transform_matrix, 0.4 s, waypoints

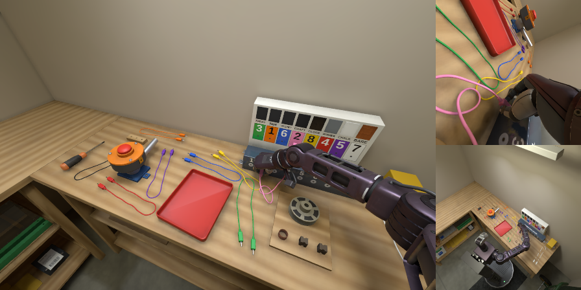R 618 -54 38, 35 -7 -93, 19 98 0, 2, tips 14 30 104, 13 50 105, 6 38 53, -9 36 47, -18 35 42. Base. Head 11 40. Camera 134 15 553, 75 15 -64, 20 -98 0
matrix: -0.916 0.189 0.355 0.618 0.177 0.982 -0.067 -0.054 -0.361 0.002 -0.933 0.038; gripper: 0.002; thumb: 0.014 0.030 0.104; index: 0.013 0.050 0.105; middle: 0.006 0.038 0.053; ring: -0.009 0.036 0.047; little: -0.018 0.035 0.042
base: 0.000 0.000 0.000
head: 0.201 0.691

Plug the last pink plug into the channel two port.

matrix: -0.915 0.190 0.356 0.623 0.178 0.982 -0.067 -0.058 -0.362 0.002 -0.932 0.040; gripper: 0.000; thumb: 0.015 0.051 0.094; index: 0.017 0.028 0.094; middle: 0.005 0.038 0.053
